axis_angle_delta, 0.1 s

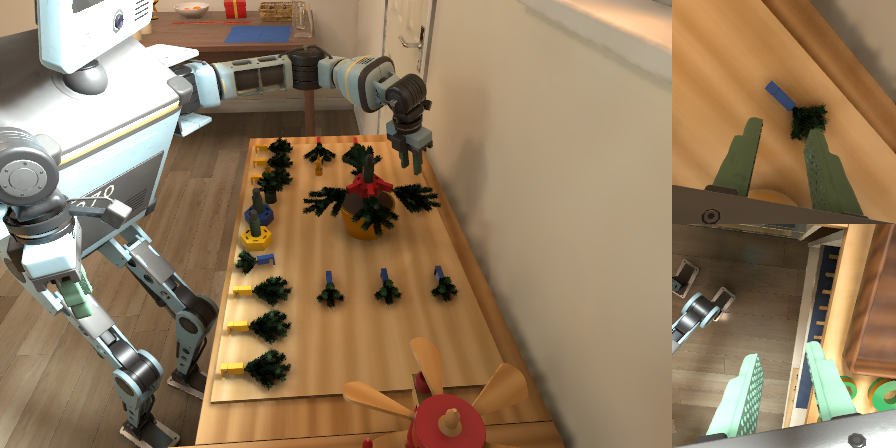R 383 -269 247, 0 0 -100, 79 -62 0, 34. L 592 493 123, 9 22 -97, 92 -40 0, 34. Base. Camera 890 -481 700, -37 70 -61, 88 47 0

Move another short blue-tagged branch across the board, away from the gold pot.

right position: 0.0 0.0 0.1; rotation: 0.24 -0.97 -0.11 0.1
left position: 0.6 1.0 -1.4; rotation: -0.02 -0.01 1.00 25.5
base: 0.0 0.0 0.0
